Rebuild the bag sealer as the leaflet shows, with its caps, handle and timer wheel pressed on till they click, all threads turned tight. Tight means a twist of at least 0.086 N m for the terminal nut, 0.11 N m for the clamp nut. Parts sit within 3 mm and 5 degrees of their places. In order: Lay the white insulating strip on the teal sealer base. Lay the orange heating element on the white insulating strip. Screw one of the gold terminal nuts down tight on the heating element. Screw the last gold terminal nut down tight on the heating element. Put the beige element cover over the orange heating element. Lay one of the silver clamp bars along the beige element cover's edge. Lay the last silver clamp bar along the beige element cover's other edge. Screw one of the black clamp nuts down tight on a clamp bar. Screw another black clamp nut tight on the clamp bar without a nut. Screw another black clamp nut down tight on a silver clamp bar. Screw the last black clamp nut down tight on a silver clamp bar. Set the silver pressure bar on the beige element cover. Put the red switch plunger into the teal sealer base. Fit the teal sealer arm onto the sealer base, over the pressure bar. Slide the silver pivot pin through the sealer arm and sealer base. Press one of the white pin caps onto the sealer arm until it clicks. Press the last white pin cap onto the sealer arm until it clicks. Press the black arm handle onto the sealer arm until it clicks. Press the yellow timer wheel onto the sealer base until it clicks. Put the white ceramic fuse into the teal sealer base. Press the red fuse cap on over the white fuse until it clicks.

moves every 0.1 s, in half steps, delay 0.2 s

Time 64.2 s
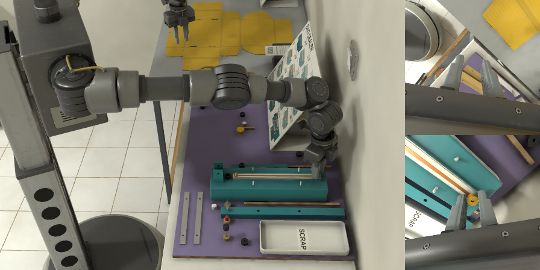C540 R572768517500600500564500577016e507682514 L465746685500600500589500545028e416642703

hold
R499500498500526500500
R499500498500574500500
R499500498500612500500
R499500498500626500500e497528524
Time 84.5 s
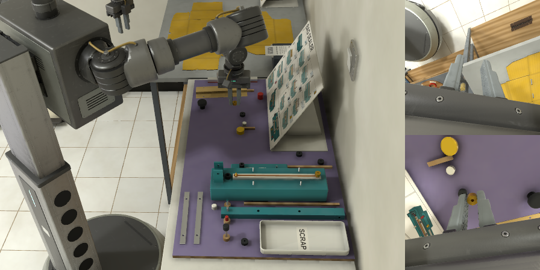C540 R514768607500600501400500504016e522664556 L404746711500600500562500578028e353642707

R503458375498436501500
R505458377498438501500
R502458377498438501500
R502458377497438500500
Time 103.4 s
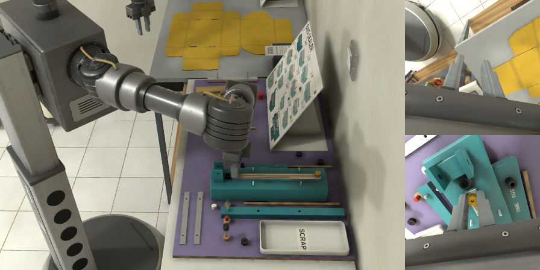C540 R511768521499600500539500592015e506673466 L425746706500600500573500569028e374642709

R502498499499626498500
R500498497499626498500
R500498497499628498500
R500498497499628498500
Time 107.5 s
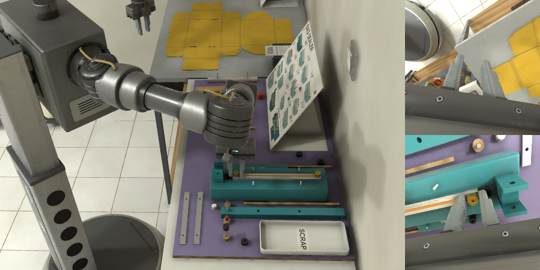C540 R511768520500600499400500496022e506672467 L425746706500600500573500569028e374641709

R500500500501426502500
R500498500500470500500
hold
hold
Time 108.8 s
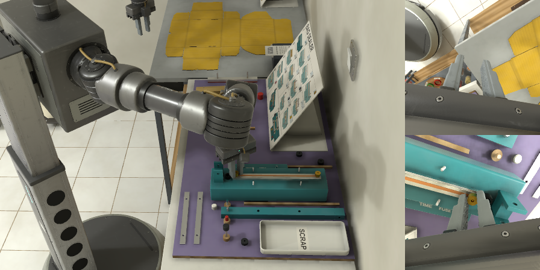C540 R511768520500600500407500463015e506672467 L425746706500600500573500569028e374642709

R500500500499626498500
R500500500500624497500e499498498
R500500500500626497500
R500500500499626498500
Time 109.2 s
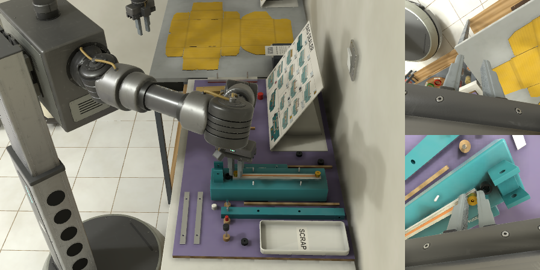C540 R511768520500600499413500549015e506673467 L425746706500600500573500569028e374642709

R502498499500626500500
R502498499500626500500e498498501
R502498499499626498500
R502498499499624498500
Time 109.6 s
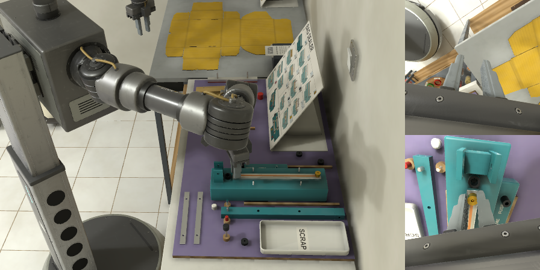C540 R511768520500600500484500599015e506673466 L425746706500600500573500569028e374641709

R502498499499628498500
R502498499499628498500e500498503
R502498499499626498500
R502498499499626498500
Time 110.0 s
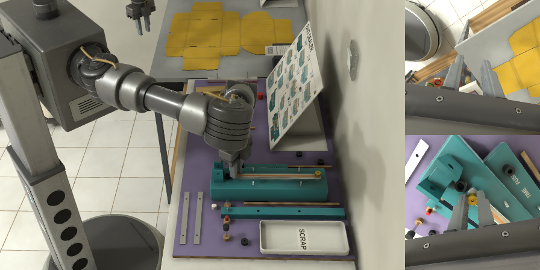C540 R511768521500600500567500574015e506673466 L425746706500600500573500569028e374641709

R502498499499628498500e500500500
R500498497499628498500
R499498498499628498500
R500498500500628500500e500496503
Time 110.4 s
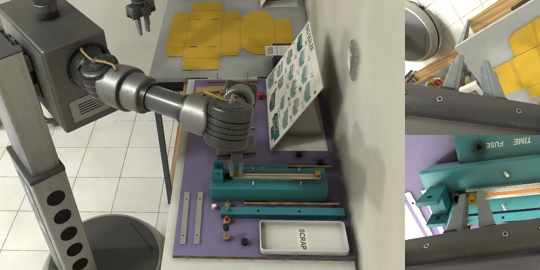C540 R511768520500600499600500495016e506673466 L425746706500600500573500569028e374642709

R501500502500628500500
R501500502500628497500
R502500499500618497500
R500500497500578500500
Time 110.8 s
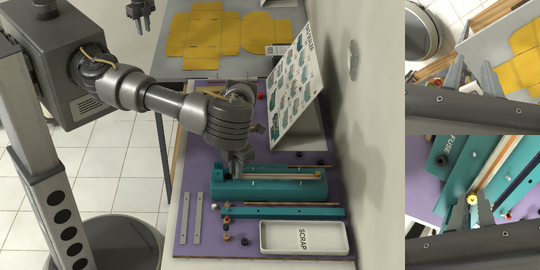C540 R511768520500600499558499419016e506673467 L425746706500600500573500569028e374641709

R499500498
R499500498500506500500
hold
hold
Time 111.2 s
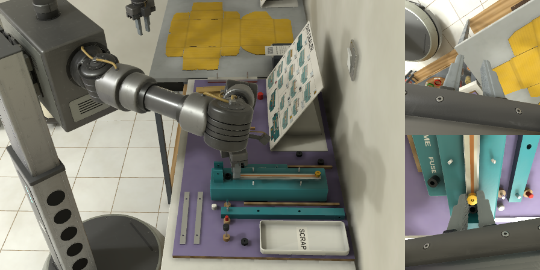C540 R511768520500600499516499401015e506674466 L425746706500600500573500569028e374641709

R500500500500508500500
R500500500500516500500
R500500500500514500500
hold
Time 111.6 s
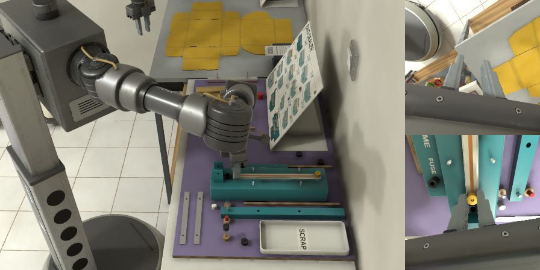C540 R511768521500600500512500401015e505674466 L425746706500600500573500569028e374641709

hold
R502500499500502500510
R502500499500502500507
hold
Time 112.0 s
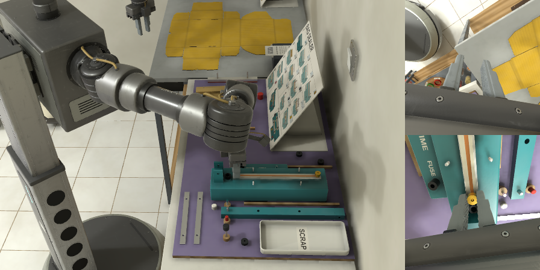C540 R511768521500600500508500400015e505674466 L425746706500600500573500569028e374641709

hold
R498496501
R498482501
R498466504500494500516e498480501
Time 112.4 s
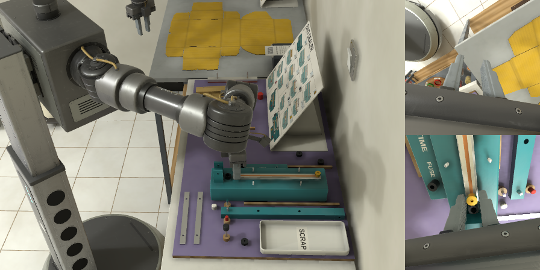C540 R511768520500600500507500400022e505674466 L426746706500600500573500569028e374641709

R498456525500464500500
R498458547500428500500
R498470565500404500500
R499484572500394500500
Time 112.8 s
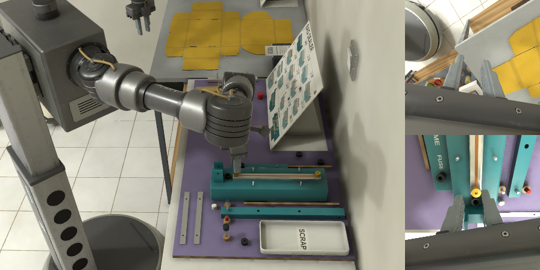C540 R511761523500600500524500403036e506671467 L425746705500600500573500569028e374641709

R496490575500390500500e537478582
R496492572500390500500e531478576
R496490572500390500500e528480579
R495490573501390502500e523486575
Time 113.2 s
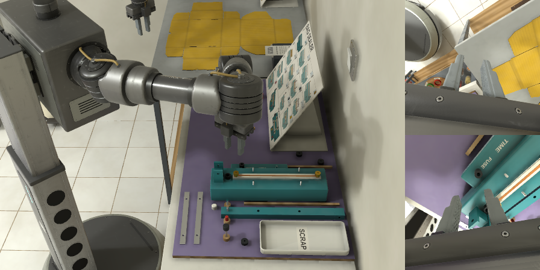C540 R511757538500600500584500445038e513667480 L426746706500600500573500569028e374641709

R496490575501390502500e520484578
R498492574501388502500e516486576
R498490574503390500500e512484575
R496492572503390500500
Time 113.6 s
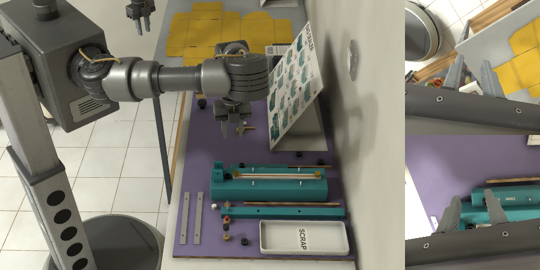C540 R510756553499600500598501521038e518663496 L425746706500600500573500569028e374642709

R496490572501390502500
R496490572501390502500
R496490572501390502500e499482578
R496492572501390502500e496482578
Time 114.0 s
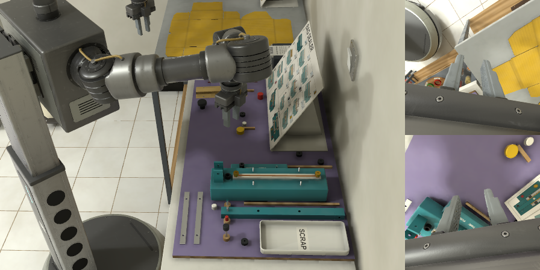C540 R509754568498600500554501584038e520660512 L425746706500600500573500569028e374642709

R496490572500388500500e491478582
R496490572500388500500
R496490572501390502500
R496492572501390502500
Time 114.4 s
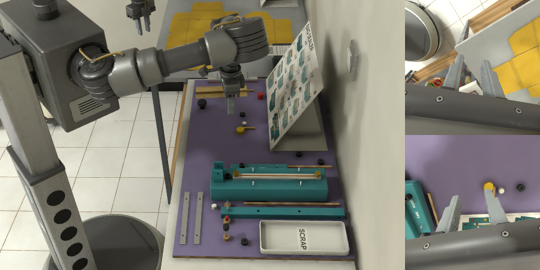C540 R509752583498600498478501598038e520657528 L425746706500600500573500569028e374642709

R498492571501390502500e476478576
R498492571500390500500
R499490572500390500500
R498490574500388500500
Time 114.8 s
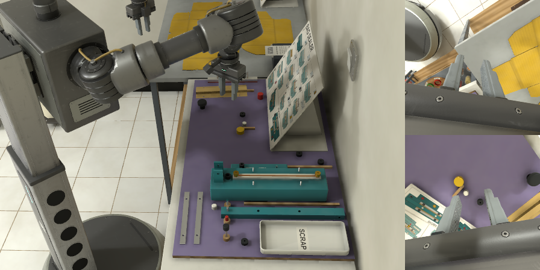C540 R508750598498600497416500554038e516653544 L426746706500600500573500569028e374642709

R498490574500388500500
R498490574500388500500
R498490574500390500500
R499490572500390500500e460494561
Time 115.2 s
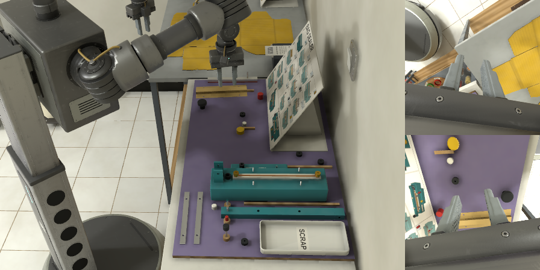C540 R508748613501600496403500477038e509649560 L425746706500600500573500569028e374642709

R498492571500392500500e463504555
R498492568500396500500e465508551
R497494555500416500500
R500496537500444500500
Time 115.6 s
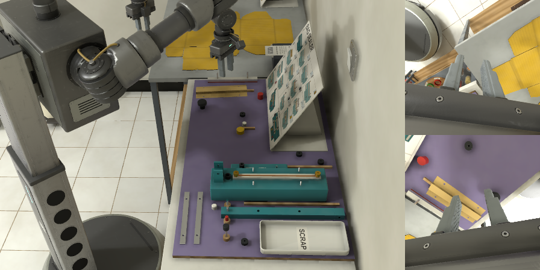C540 R507746628503600497447499415038e500648573 L425746706500600500573500569028e374642709

R499498517500472500500
R500498506
R502498499502498499500
hold
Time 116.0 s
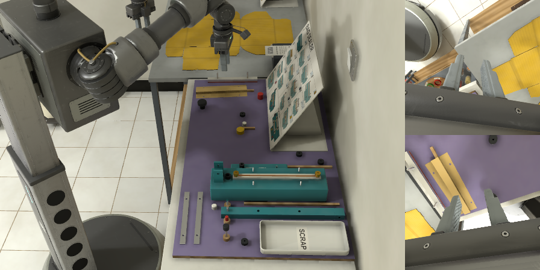C540 R507746635504600498480499402038e495648580 L425746706500600500573500569028e374642709

hold
hold
B500500505
B500500519
R498500501 B500500536
